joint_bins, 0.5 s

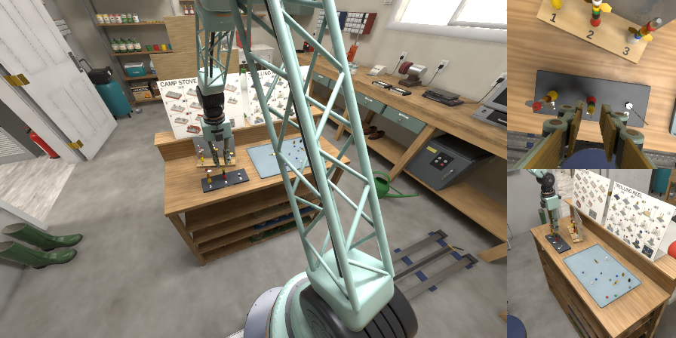R joints -9 34 111 0 35 9, 724 112 995, 0 0 -100, 0 -100 0, 28. Torso joints 150. Camera 56 182 1583, 67 -24 -70, -34 -94 0

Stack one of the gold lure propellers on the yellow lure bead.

144 120 119 129 143 162 41 128
